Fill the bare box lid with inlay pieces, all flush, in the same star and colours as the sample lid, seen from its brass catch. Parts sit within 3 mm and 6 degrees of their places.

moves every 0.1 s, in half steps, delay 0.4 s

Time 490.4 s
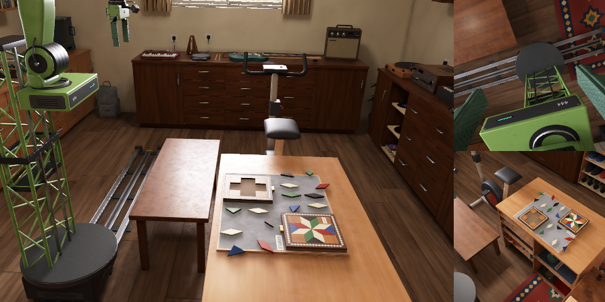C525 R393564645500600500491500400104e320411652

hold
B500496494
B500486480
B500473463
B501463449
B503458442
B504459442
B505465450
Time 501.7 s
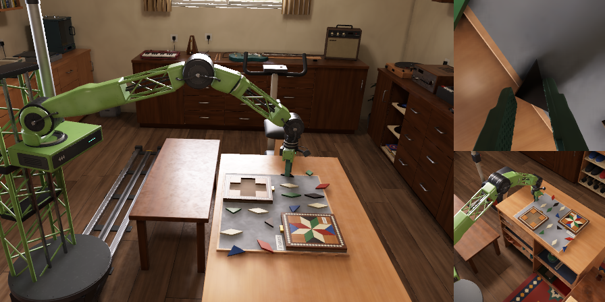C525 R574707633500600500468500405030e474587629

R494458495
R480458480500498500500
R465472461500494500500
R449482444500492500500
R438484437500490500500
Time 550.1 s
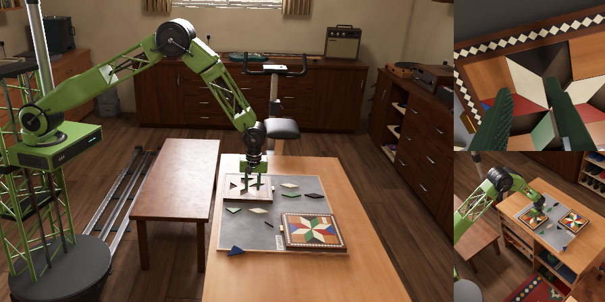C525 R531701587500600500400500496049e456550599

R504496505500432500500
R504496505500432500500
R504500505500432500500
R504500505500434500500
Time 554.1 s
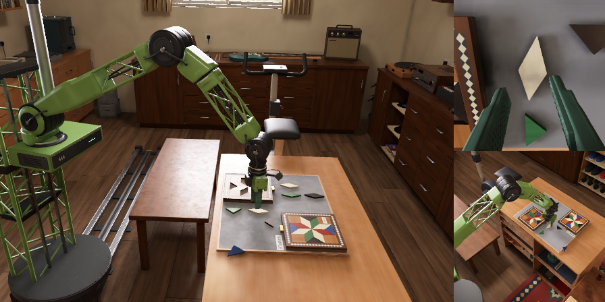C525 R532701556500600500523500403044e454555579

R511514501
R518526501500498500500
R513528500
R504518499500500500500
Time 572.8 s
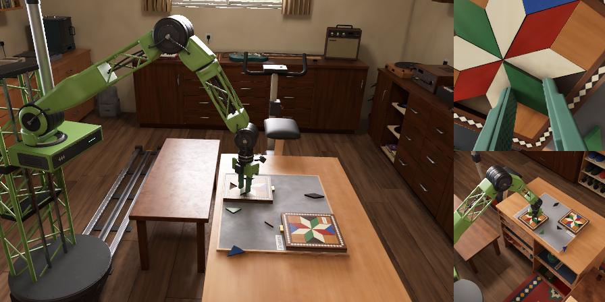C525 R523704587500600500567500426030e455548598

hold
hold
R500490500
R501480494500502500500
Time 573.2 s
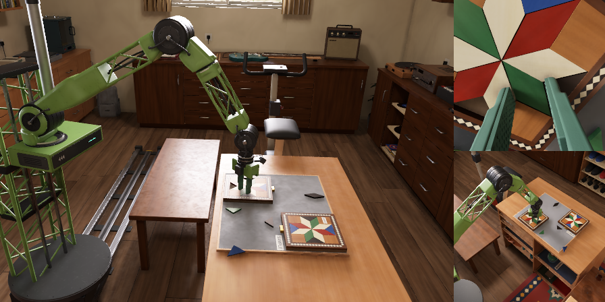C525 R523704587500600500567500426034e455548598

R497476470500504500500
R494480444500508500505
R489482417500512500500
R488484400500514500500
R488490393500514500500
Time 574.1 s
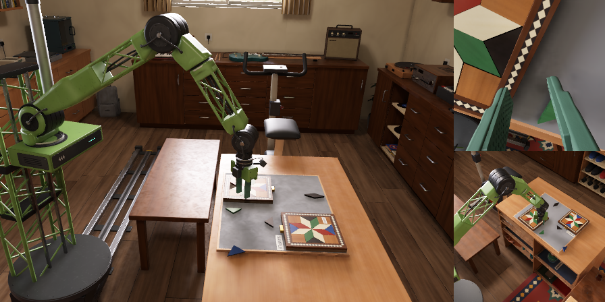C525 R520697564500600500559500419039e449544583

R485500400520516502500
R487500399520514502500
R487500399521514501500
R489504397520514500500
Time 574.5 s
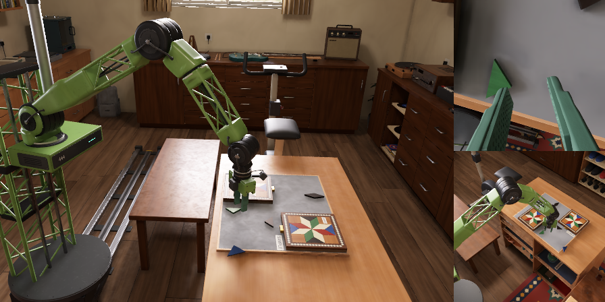C525 R517696541499599511549510413039e445548564

R488506400518514501500
R488506410518514501500
R491508421520514502500
R492508438520510502500
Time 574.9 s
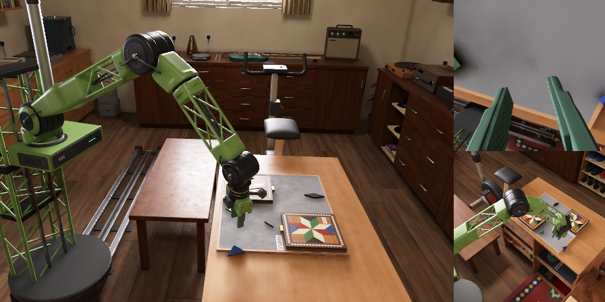C525 R514696518499596526539525411039e441557544

R494510459520508502500
R497504480
hold
hold
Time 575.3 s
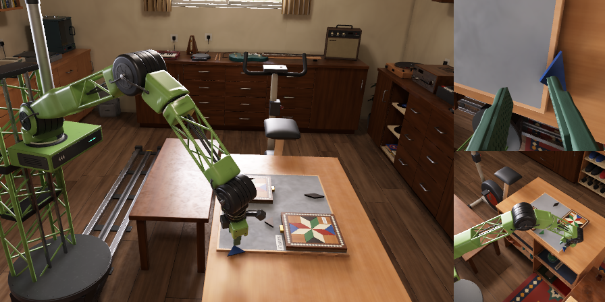C525 R511698500501591541530539413039e437569528

hold
R509524508
R517544515
R514544515500502500500
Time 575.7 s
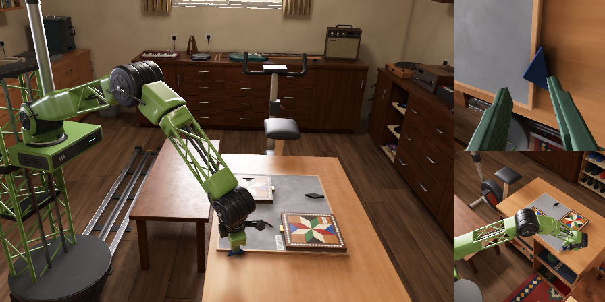C525 R511698498501589545528543414039e436573525

R503524510
R499508506
R502504503500500500487
hold
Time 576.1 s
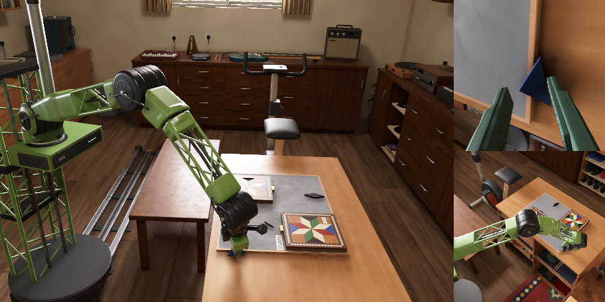C525 R514706500501589545527543414039e439578526

R500500500
hold
hold
R500500500500500500495
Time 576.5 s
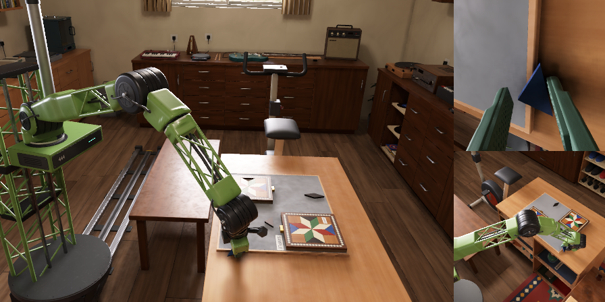C525 R514707501502589545527543414031e439579526

R500494500
R499466496
R499440498498502501500
R499450521492512506500
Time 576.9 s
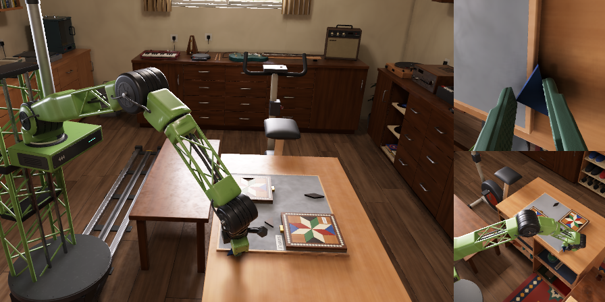C525 R514707501502589545527543414030e439579526

R500478548484524512500
R499492574481536518500
R497490591482546522500
R496494599482550522500
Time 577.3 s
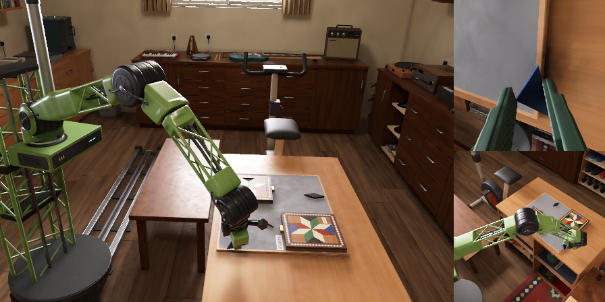C525 R513698502502590543522541412030e438570529

R498496598481552518500
R498496595481552515500
R497498594480550513500
R499502590480548510500
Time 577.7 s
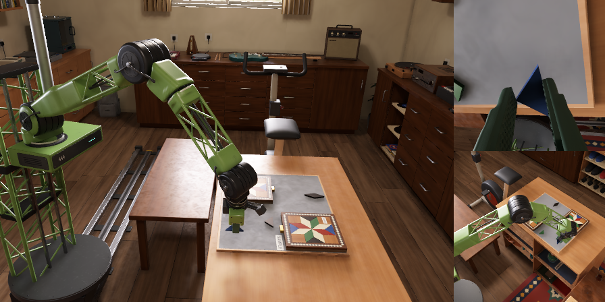C525 R513696521500596529486528405030e440556545

R500500584482546506500
R499502580482544504500
R499502577484542502500
R499500577484542499500
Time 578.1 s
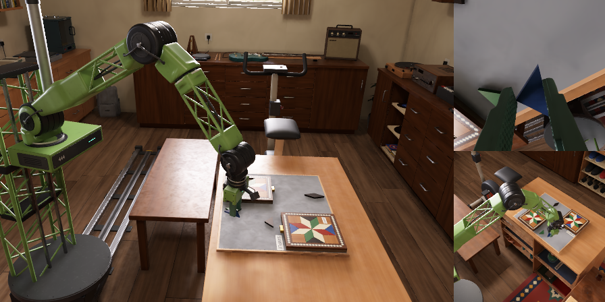C525 R512696542499599514449511415030e443546563

R498504585490546500500
R499506600497552500500
R500508604500554500500
R497508604501554502500
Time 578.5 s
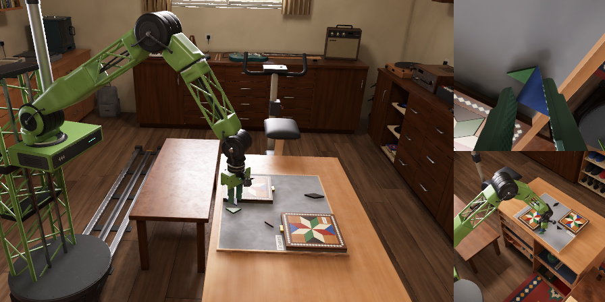C525 R512696559500600501424501435030e446541579

R497510594501552502500
R499514580500550500500
R500512558500542500500
R499512541502530499500
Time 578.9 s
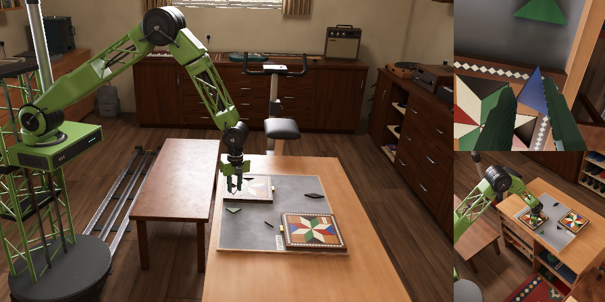C525 R512698582500600500404500471030e448539594

R499508521502516499500
hold
hold
hold
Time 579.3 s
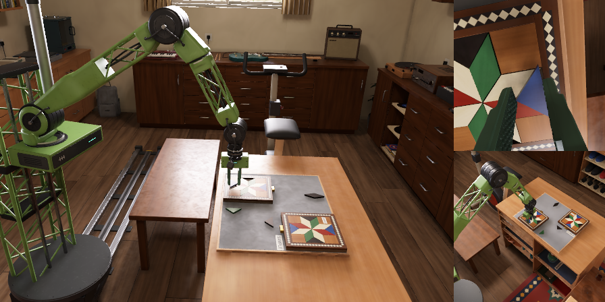C525 R512701596500600500400500502030e450540604

R500506497
R500512497500502500500
R500514497
R500510500
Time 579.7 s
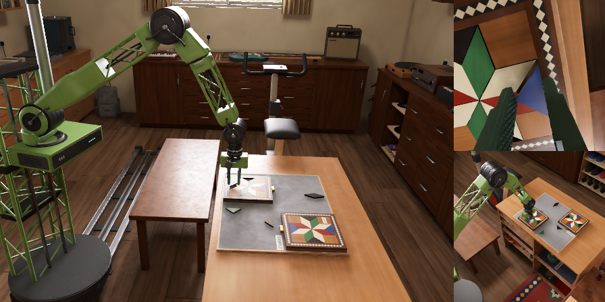C525 R512701596500600500400500504030e450540604

R500508500
R500506500500500500510
R500502500500500500504
hold
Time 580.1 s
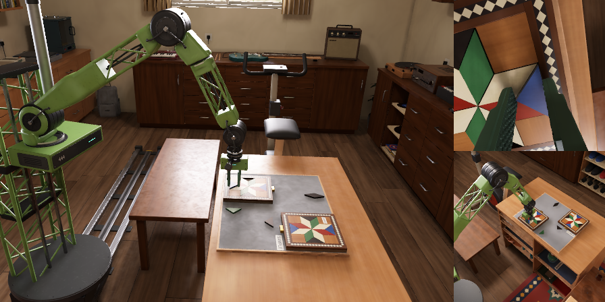C525 R512703596500600500400500505030e452542604

hold
hold
hold
R500490497
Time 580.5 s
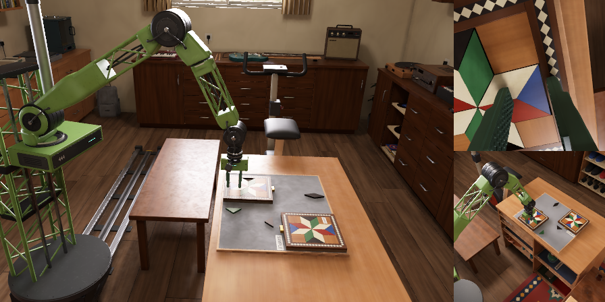C525 R512704596500600500400500505034e452542604

R502478493
R513476477
R525482458500498500510
R535486435
R543488421
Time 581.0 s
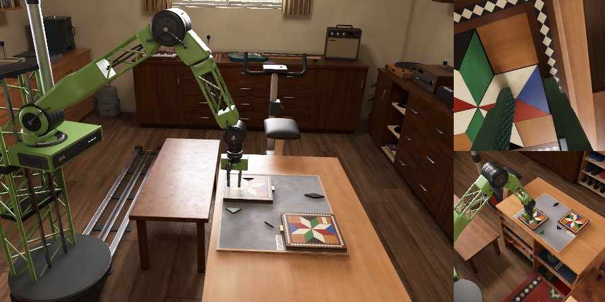C525 R512702595500600500400500505034e451540603

R548494415
R546498413
R545498414
R546500416
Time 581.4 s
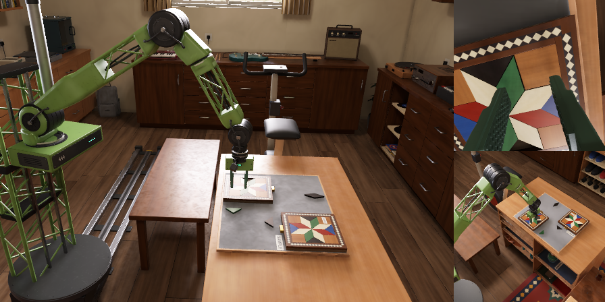C525 R519698582500600500400500504044e451542595

R548504415500498500500
R546506416
R541510422
R537510433
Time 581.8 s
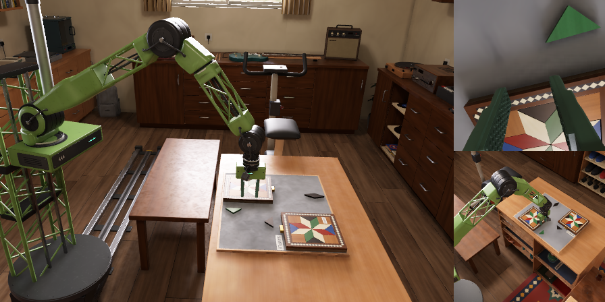C525 R530698563500600500400500504044e453550583

R529512447
R519512462
R509508483
hold
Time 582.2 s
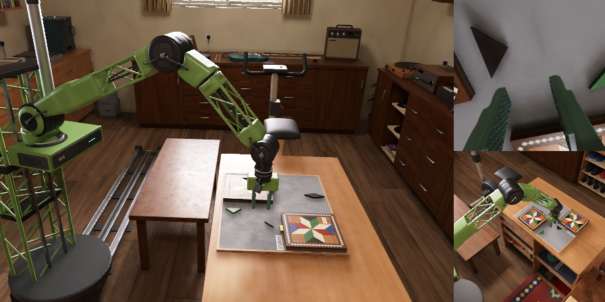C525 R539699546499600501400499503044e456561573

hold
R501488502
R502474503500498500540
R501456512
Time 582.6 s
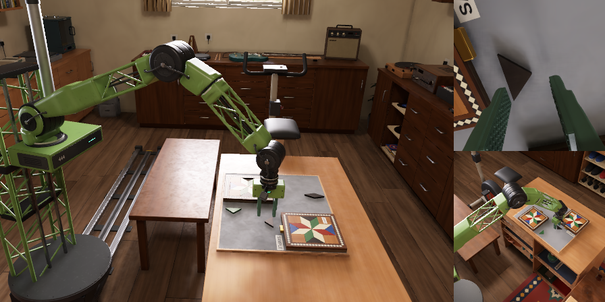C525 R541701541500600501400500503044e457565570

R499444521
R500430536
R503424543
R502432539
R498450527
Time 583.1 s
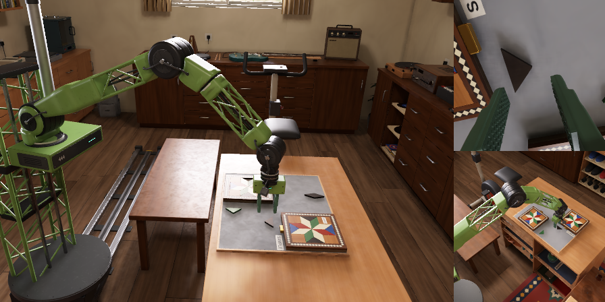C525 R542694543500600500400500503058e454559573

R499476516
hold
hold
hold
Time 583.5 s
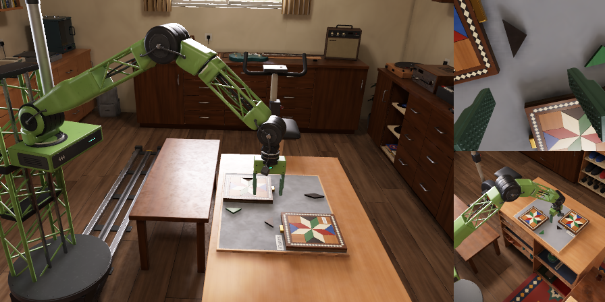C525 R542679551500600500400500502084e451549579

R501514492500502500460
R502530483
R506552472
R507566464
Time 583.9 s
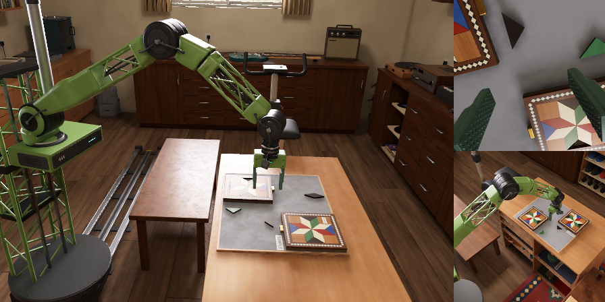C525 R542677552500600500400500503084e451548579

R506574459500502500500
R505570464
R503558475499502498500
R503544485
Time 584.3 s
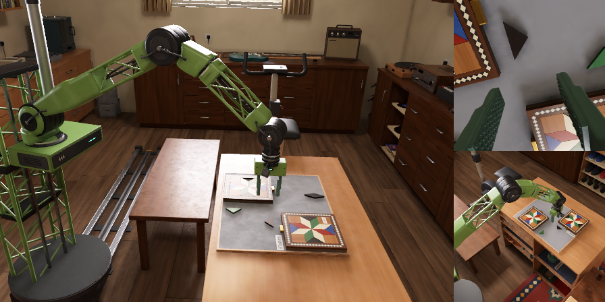C525 R543687546500600501400500503045e454556575

R502520493
hold
R500500500
hold
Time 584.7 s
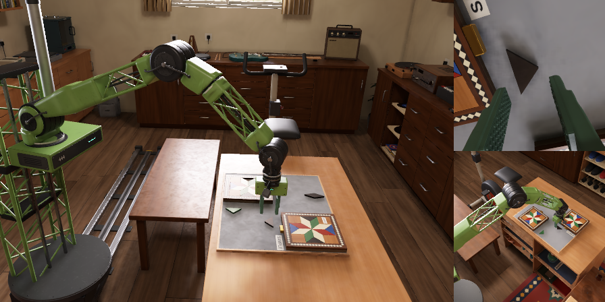C525 R544700540500600500400500505044e457566570

R500502500
R499514493
R499526488
R500528490
R499518496
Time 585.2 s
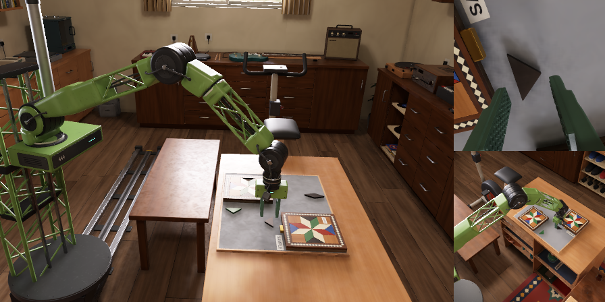C525 R544701540500600500400500505044e458567570

R499512498
R500506500500500500482
hold
hold
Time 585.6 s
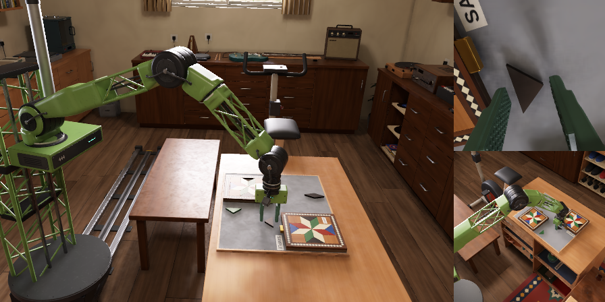C525 R544706538500600500400500505044e459571568

hold
hold
hold
R498498501500500500495
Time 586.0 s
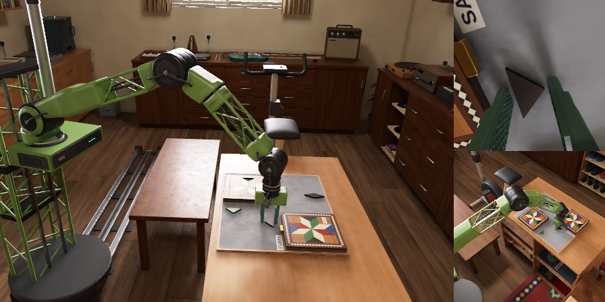C525 R544707538500600500400500505030e459571568

R498478501
R498460507500498500500
R493460531500486500500
R490472556500470500500
R485482578498456501500
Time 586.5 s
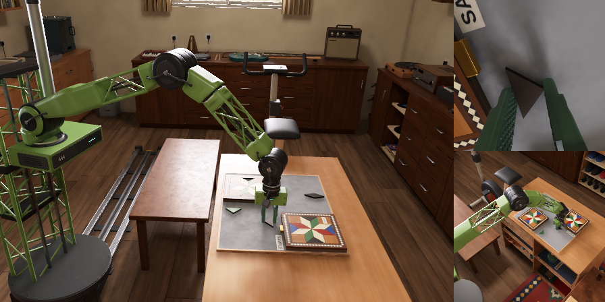C525 R544706538500600500400500505030e458570569

R480486592501446502500
R478490598501442502500
R478492598500442500500
R481496599500442500500
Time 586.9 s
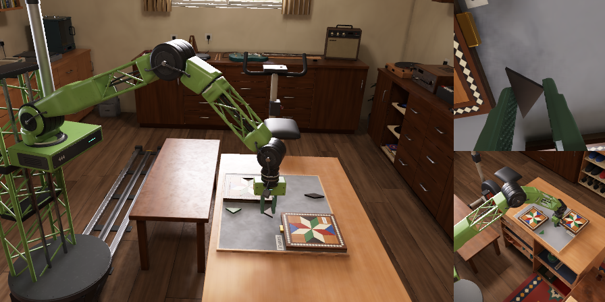C525 R542699547500600500401500489030e457561576

R479498597501442502500
R479500597501442502500
R478502598500442500500
R478506598500444500500
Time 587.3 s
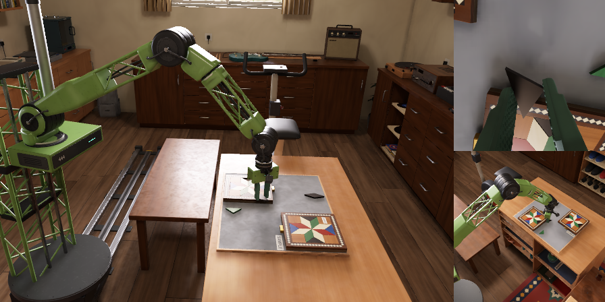C525 R537697569500600500415500447030e456553590

R478506596500444500500
R481508586501444502500
R485512572501448502500
R488514553500458500500
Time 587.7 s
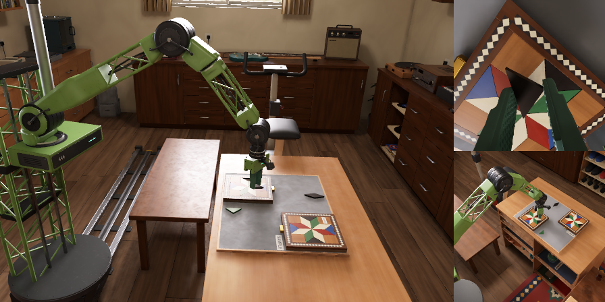C525 R532697591500600500447500415030e455548603

R493510536500470500500
R496506518500484500500
hold
hold
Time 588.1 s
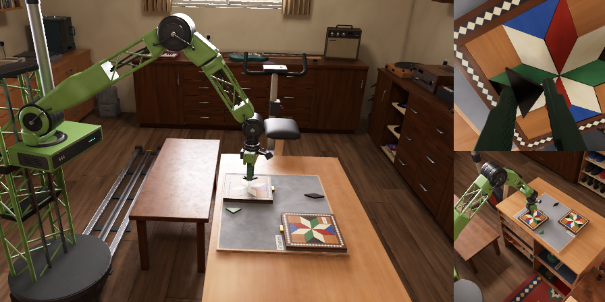C525 R528700609500600500485500401030e456546614

hold
R500506500
R502512499
R502514499
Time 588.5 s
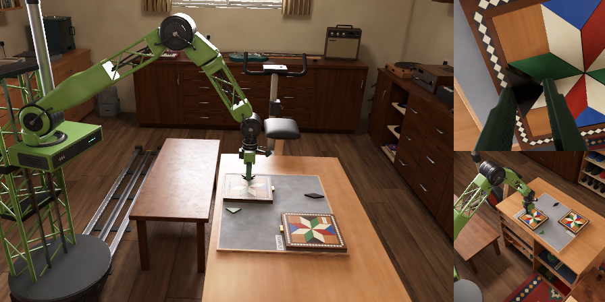C525 R528701612500600499496499400030e456547616

R500510500
R498508501
R500508500500502500510
R500506500501502502504
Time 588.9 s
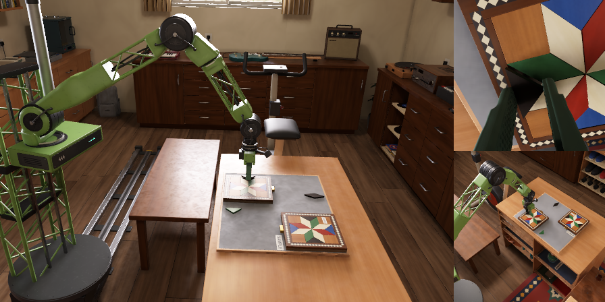C525 R528702612500600500496500400030e457548615

hold
hold
hold
hold
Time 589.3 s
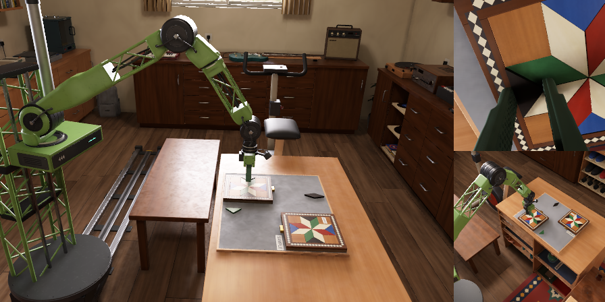C525 R528704612500600500495500400032e457549615

R500488500
R500476500499500498536
R497470500500500490500
R492470499500500480500
R483464498499500473500
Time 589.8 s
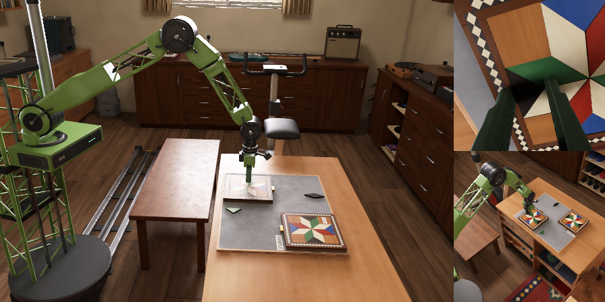C525 R528703612500600500495500400034e457549615

R475456497497500467500
R466456496497500464500
R460458498499500463500
R456464496497500464500
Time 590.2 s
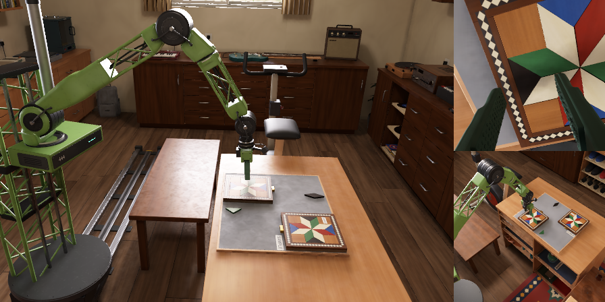C525 R526696612513599500495500400069e451539615

R451466495497500464500
R454470496499500466500
R459476496498500468500
R468484497498500474500
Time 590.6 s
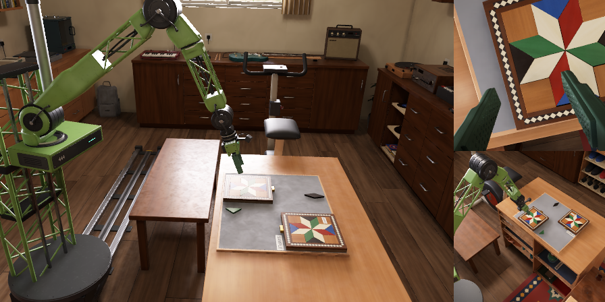C525 R517687611540592498495500400070e440525615

R475490497498500481500
R488496497499500488500
R497500500
hold
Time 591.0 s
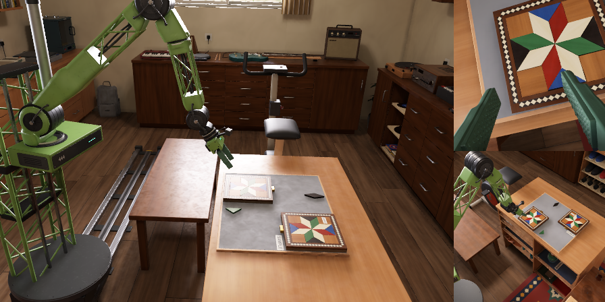C525 R508681610561579496495499400070e436520615

hold
hold
hold
hold
